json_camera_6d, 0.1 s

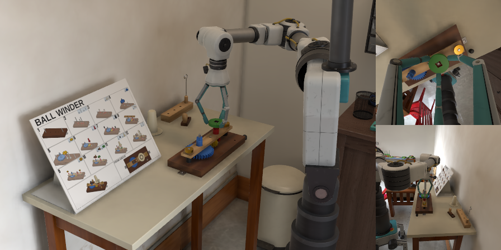R 101 -13 1812, -1 90 43, 100 2 -4, 53, tips 0 -32 199, 29 17 199, -29 18 199. Base. Camera 869, 1 -90 -43
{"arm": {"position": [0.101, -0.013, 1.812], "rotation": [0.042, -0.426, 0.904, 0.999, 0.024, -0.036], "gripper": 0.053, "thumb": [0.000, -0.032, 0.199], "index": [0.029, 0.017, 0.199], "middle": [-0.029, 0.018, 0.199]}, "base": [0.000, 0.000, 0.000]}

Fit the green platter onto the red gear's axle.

{"arm": {"position": [0.101, -0.008, 1.814], "rotation": [0.044, -0.428, 0.903, 0.999, 0.024, -0.037], "gripper": 0.038, "thumb": [0.000, -0.027, 0.198], "index": [0.021, 0.012, 0.198], "middle": [-0.019, 0.013, 0.197]}, "base": [0.000, 0.000, 0.000]}
